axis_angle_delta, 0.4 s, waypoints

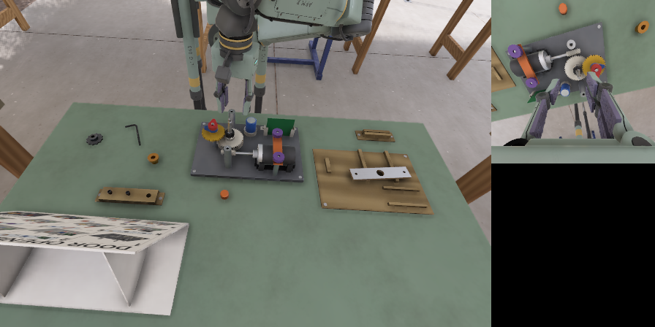R 557 -24 1019, -1 -1 -100, -43 -90 2, 46. Base. Camera 1026 -79 1411, -59 12 -80, 14 99 4

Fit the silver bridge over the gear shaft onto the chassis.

position: 4.5 14.2 -3.0; rotation: 0.01 -0.02 -1.00 22.2; gripper: 5.1
base: 0.0 0.0 0.0
